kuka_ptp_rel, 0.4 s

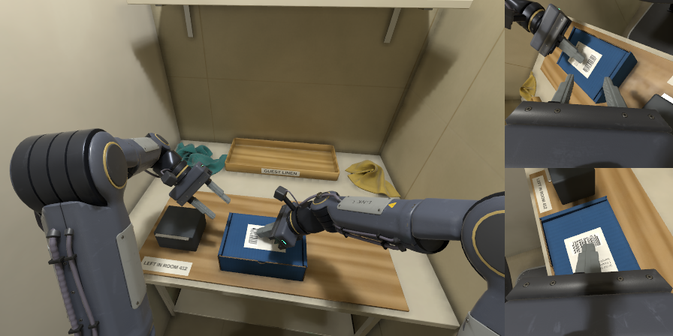R joints -29 37 -6 105 -133 -31 -98, 445 101 109, 9 69 -72, 99 -14 0, 0. L joints -8 27 -37 90 40 90 -7, 444 223 180, -7 -77 -64, -51 58 -64, 50. Torso joints 438. Base. Camera 56 23 663, 75 20 -63, 26 -97 0

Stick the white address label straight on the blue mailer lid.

R: PTP_REL {A1 -1.14, A2 3.25, A3 1.62, A4 -1.21, A5 1.52, A6 2.93, A7 0.07}
L: PTP_REL {A1 1.04, A2 -0.76, A3 -1.58, A4 -0.71, A5 1.02, A6 1.27, A7 5.85}
L: GRIP(70.0)
